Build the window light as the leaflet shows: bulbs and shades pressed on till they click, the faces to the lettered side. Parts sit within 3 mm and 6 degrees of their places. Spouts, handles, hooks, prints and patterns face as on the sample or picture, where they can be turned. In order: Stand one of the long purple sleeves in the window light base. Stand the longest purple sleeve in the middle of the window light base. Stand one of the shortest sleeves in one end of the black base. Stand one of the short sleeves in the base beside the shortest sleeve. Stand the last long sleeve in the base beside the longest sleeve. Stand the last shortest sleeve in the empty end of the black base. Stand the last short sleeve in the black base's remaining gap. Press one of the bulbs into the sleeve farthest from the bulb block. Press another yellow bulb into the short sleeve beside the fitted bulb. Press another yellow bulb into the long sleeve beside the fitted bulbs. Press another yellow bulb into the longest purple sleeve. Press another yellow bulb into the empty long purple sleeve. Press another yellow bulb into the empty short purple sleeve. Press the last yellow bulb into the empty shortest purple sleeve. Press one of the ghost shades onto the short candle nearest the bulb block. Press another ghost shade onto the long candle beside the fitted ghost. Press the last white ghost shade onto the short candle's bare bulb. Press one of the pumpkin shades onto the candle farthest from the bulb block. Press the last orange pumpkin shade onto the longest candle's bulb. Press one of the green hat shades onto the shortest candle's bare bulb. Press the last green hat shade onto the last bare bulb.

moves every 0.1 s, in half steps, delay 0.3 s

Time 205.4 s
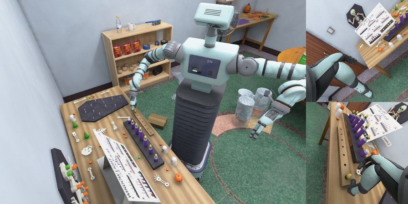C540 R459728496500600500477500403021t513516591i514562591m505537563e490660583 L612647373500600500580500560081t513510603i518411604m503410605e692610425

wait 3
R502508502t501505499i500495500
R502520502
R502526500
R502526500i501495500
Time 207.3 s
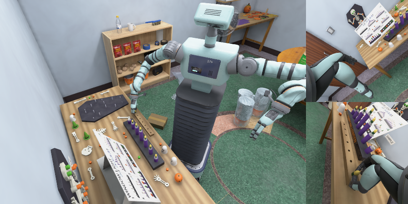C540 R459735496500600500476500403005t515525591i515548592m505537562e491664581 L612647373500600500580500560081t513510603i518411604m503410605e692610425

R492446465m500500497
R486448442
R483452424m500500497e458514446
R479454416e456516437
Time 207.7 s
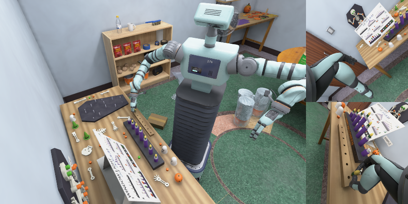C540 R459727494499600499476499403003t515526590i516547591m505537559e488661580 L612647373500600500580500560081t513510603i518411604m503410605e692610425

R479456416e456512433
R483464424t500503499m500501498e462510436
R485478440e472512444
R494502465
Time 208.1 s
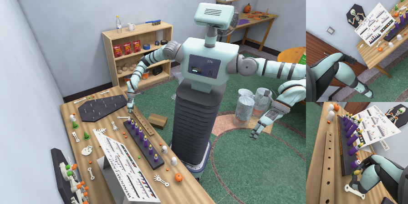C540 R454717477499600500476500403003t515526590i516547592m505537556e478664567 L612647373500600500580500560081t513510603i518411604m503410605e692610425

R498518488
R500514498
hold
hold
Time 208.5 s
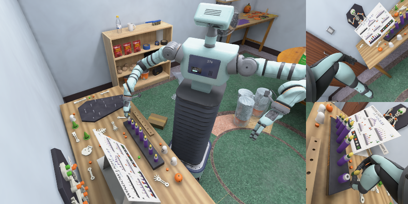C540 R452716466500600500476500403004t515526590i516547592m505538554e475667559 L612647372500600500580500560081t513510603i518411604m503410605e692610425

hold
hold
hold
hold
R501502504
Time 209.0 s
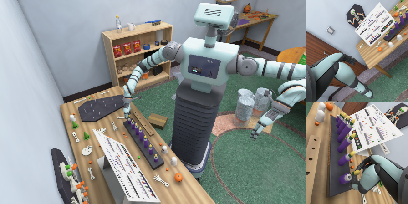C540 R452717465499600500476499403004t515526590i516547592m505538554e475667559 L612647373500600500580500560081t513510603i518411604m503410605e692610425

R499506506498500500500
R499506506496500501500
R499506504496500501500
R501510504
R502512502
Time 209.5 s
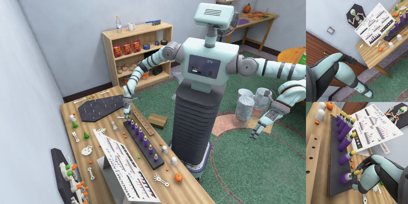C540 R452719466499600498476498403004t515526590i516547592m505538554e476668559 L612647373500600500580500560081t513510603i518411604m503410605e692610425

R500508502
hold
hold
hold
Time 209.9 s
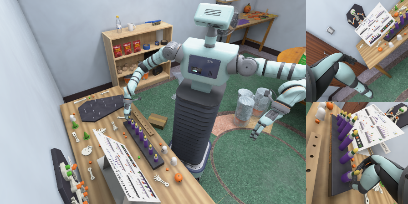C540 R451722466499600497477497403004t515526590i516548592m505538554e477669559 L612647373500600500580500560081t513510603i518411604m503410605e692610425

hold
R500500502t500502499
Rt500501500i500499500
R502500502t500499500i500501500
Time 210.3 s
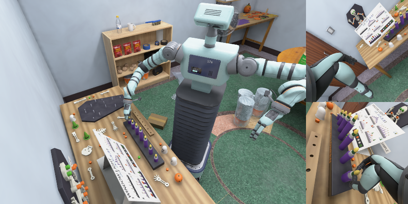C540 R451722466499600497476497403004t515526590i516548592m505538554e477669559 L612647373500600500580500560081t513510603i518411604m503410605e692610425

R502500502t500498500
Rt500498500i500502500
R500496502t500497500i500502500
Rt499495500i499508499m500500501
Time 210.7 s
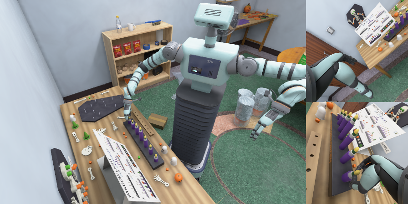C540 R452722466499600497476497403005t515525590i516549592m505538554e478669559 L612647373500600500580500560081t513510603i518411604m503410605e692610425

R500492502t498490500i498513499m500499504
R505484505t497487502i498515500m500500505
R510476510502500500500t499492500m500500505
R517480517504500499500m500500504
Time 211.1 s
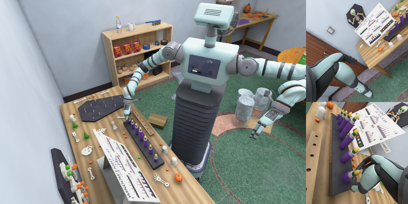C540 R452722466499600497476497403015t514520590i515556591m505537555e477669559 L612647373500600500580500560081t513510603i518411604m503410605e692610425

R522488521504500497500m500499503
R517496515m500499502
R508506509502500500500
R503512506m500500501
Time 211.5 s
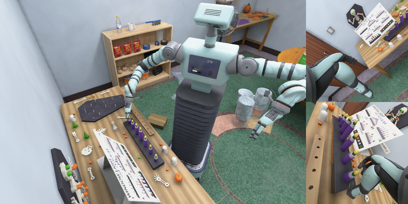C540 R454719469500600499476499403027t513512590i513566592m505537560e477667562 L612647373500600500580500560081t513510603i518411604m503410605e692610425

R503516504
R503526504
R501538506
R499538508
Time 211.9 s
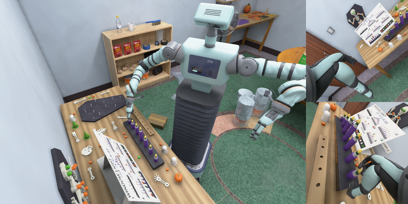C540 R456720470500600500476500403027t513512590i513567592m505536561e478668563 L612647373500600500580500560081t513510603i518411604m503410605e692610425

Rm500501503
hold
R497532507m499500504
R499512506m499500504e501504496
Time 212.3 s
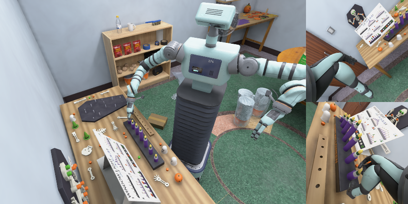C540 R456721470498600498476497403027t513512590i513567592m506537559e479668563 L613647373500600500580500560081t513510603i518411604m503410605e692610425

R499492504
R498484500m500499504
R498482500
R502486502m500499500
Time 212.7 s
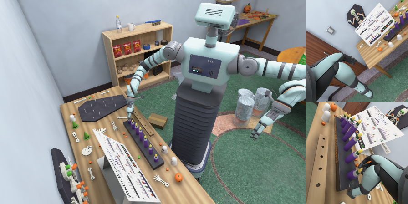C540 R456720470499600499476499403028t513512590i513567592m505538562e479668563 L612647373500600500580500560081t513510603i518411604m503410605e692610425

Rm500500498
hold
hold
R498488502t499497501i499503500
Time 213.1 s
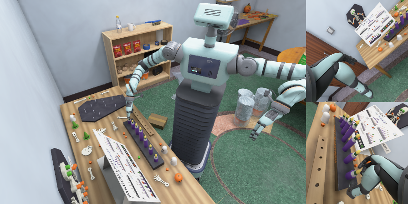C540 R456718470500600500476500403027t513512590i513567592m505537564e478667563 L612647373500600500580500560081t513510603i518411604m503410605e692610425

R500480502t500492506i499509506
R500490502t500491508i500510508
R500502502
R502504502498500500500t500496504i500502503
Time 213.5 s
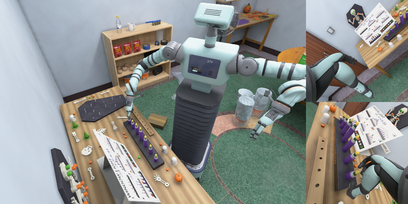C540 R456716470500600500476500403032t513509592i513570593m505537563e477666564 L612647373500600500580500560081t513510603i518411604m503410605e692610425

hold
hold
hold
B501497500
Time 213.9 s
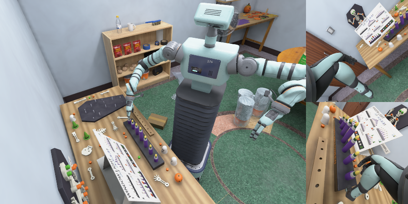C540 R456717470500600500476500403043t513502599i513577600m505537563e478666564 L612647373500600500580500560081t513510603i518411604m503410605e692610425

B504488500
B508475500
B512462501
B515452501
B516446501
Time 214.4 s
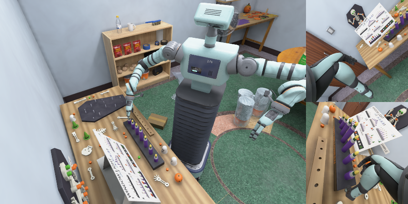C540 R454716471499600500476500403043t513502599i512577600m505537563e472666565 L610647373499600500580500560081t513510603i518411604m503410605e687610426

B517443500
B518443500
R506494499 B517446501
B514454501
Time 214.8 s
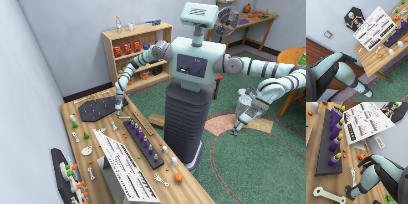C540 R430717475500600500477500403043t513502599i512577600m505537563e448666569 L586647378501600500580499560081t513510603i518411604m503410605e663610431

B511464500
B508475500
B503489500
hold
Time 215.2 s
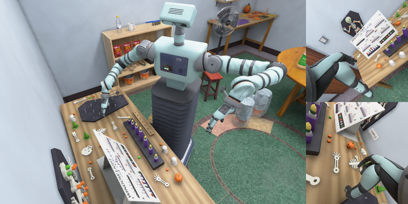C540 R406717479501600500477500403043t513502599i512577600m505537563e427666573 L563647382501600500580499560081t513510603i518411604m503410605e642609435

hold
hold
hold
hold
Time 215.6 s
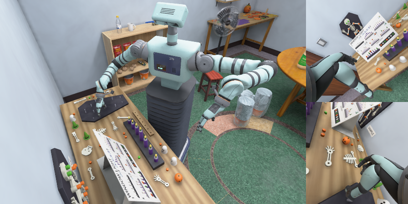C540 R403717480500600500477500403043t513502599i512577600m505537563e424666574 L559647383500600500580500560081t513510603i518411604m503410605e640609436

hold
hold
hold
hold
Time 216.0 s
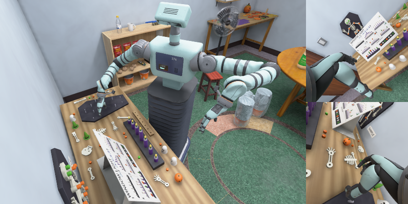C540 R403717480500600500477500403043t513502599i512577600m505537563e424666574 L559647383500600500580500560081t513510603i518411604m503410605e640610436

hold
Ri501501501m500500502
Rt500496503i503505504m500502515
Rt501491504i505509504m499519534
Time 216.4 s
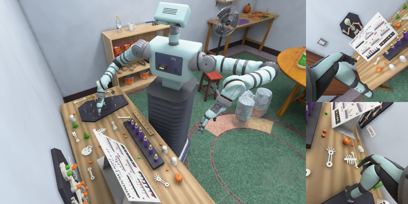C540 R403717480500600500477500403043t513502599i512577600m505537563e424666574 L560647383500600500580500560081t513510603i518411604m503410605e640610436

Rt500489504i505510503m500538538
Rt501493501i505506501m500546527
Rt499496500i503503500m502537510
Rm501521501
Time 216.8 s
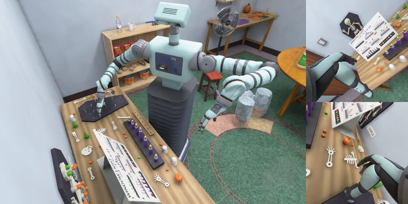C540 R403717480500600500477500403056t513495603i516585604m504544587e424666574 L559647383500600500580500560081t513510603i518411604m503410605e640610436

hold
Rt500503501i500498501m500498500
R490490502500504500500t500509501i500493501m500490500
R478480502500510500500t500511501i500488501m500488500
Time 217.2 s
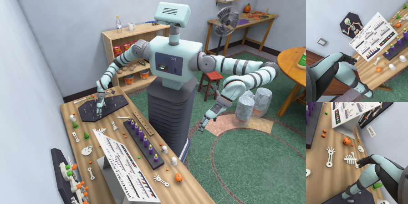C540 R403717480500600500477500403081t513490603i520589604m505588605e424666574 L559647383500600500580500560081t513510603i518411604m503410605e640610436

R460480503500514500500t500512500i500488500m500490500
R440488504500520500500t500503500i500499500m500499500
R420496506500526500500i501500500m500499500
R408500506500528500500t500502500i500499500
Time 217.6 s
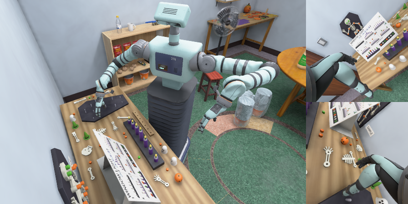C540 R399715480500600500472500404067t513499605i520580606m505579605e423665573 L559647383500600500580500560081t513510603i518411604m503410605e640610436

R401500505500530500500t500508500i500495500m500496500
R399500505500530502500t500510500i500495500m500496500
R399500505500530502500t500501500i500498500m500498500
R402500507500532502500e485508452
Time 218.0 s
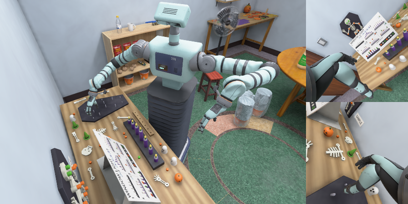C540 R381714481501600500454500411062t513502605i520577605m505577605e419664568 L559647383500600500580500560081t513510603i518411604m503410605e640610436

R402502507500532502500
R403502505500530502500
R414508505500528502500
R428514505501524504500
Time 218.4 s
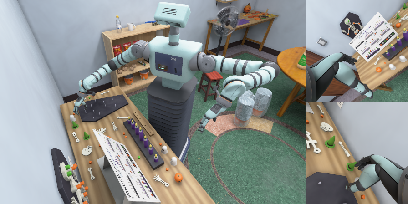C540 R359715482501600500435501424055t513506605i520574605m505574605e415664558 L559647383500600500580500560081t513510603i518411604m503410605e640610436

R454520502501516504500
R482526501500510502500
R496520503
hold
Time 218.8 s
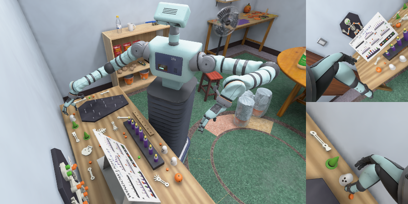C540 R341718483501600500421500438056t513505605i520574605m505574605e412664546 L559647383500600500580500560081t513510603i518411604m503410605e640609436

hold
hold
hold
hold
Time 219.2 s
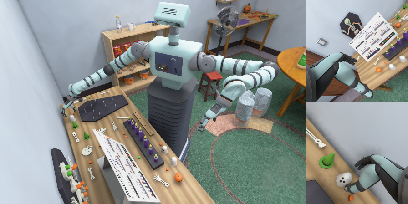C540 R340722483500600500420500441056t513505605i520574605m505574605e413665544 L559647383500600500580500560081t513510603i518411604m503410605e640609436

hold
R500512500t500505500i500495500m500494500
R500530500t500510500i500489500m500489500
R502538502t500511500i500489500m500488500
R502538502t500510500i500490500m500495500
R502528502t500503500m500495500
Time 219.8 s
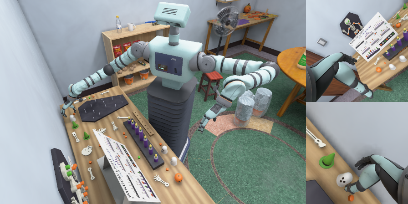C540 R339724482500600500420500441052t513507605i520571606m505571605e413666542 L559647383500600500580500560081t513510603i518411604m503410605e640609436

R500514502t500503500
R500506502i500498500m500498500
Rt500508498i500496499m500496499
Rt501513497i499493498m500494498
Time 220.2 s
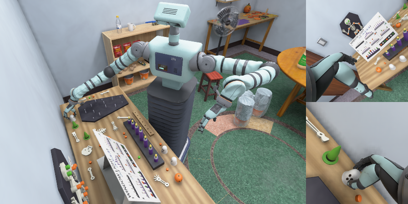C540 R340732483500600500420500441032t513517605i520560606m505562605e414667539 L559647383500600500580500560081t513510603i518411604m503410605e640609436

Rt501513497i499492498
Rm500494499
Rt501509498i499493499m500496499
R502492500t501506499i499495499m500498499
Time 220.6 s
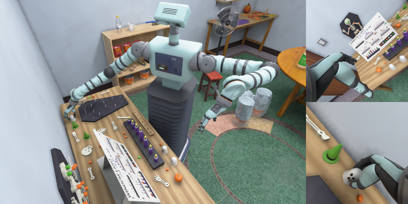C540 R340733483500600500420500441027t513519604i520559605m505559605e414667538 L559647383500600500580500560081t513510603i518411604m503410605e640609436

R502480500t501504499i500496499m500499499
R504464501t501503500i500497500m500499500
R516448497500496502500m500499500
R531438493502494500500t501506499i499496499
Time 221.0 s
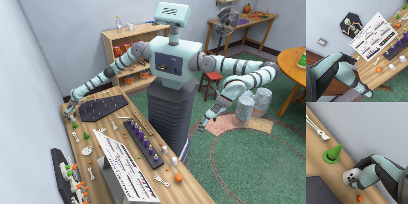C540 R340732482500600500420500441027t513519604i520559605m505559605e414667539 L559647383500600500580500560081t513510603i518411604m503410605e640609436

R552438485502494500500t500505499
R571440477500492500500i499497499
R582448471498492498500t500504500
R586454471500492498500
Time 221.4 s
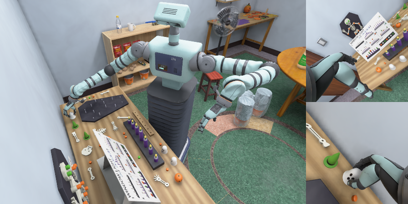C540 R344721481500600501421500438028t513518605i520559605m505559605e414666548 L559647383500600500580500560081t513510603i518411604m503410605e640609436

R588458468500492498500t501505500
R590460468500492498500t501504499
R589464466500490498500
R589466466500490498500t501503499i500498500m501500500
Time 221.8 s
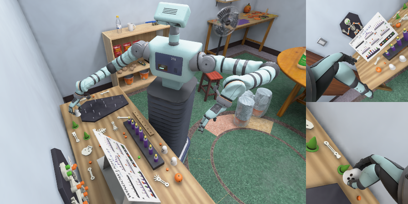C540 R362710474499600501425500434028t512518605i520559605m505559605e416667555 L559647383500600500580500560081t513510603i518411604m503410605e640609436

R591468464500492498500t501502500
R591470464500492500500t501504500i500497500m500499500
R591472462500492500500t500505499i500496499
R591472462500492498500t500504499i500497499
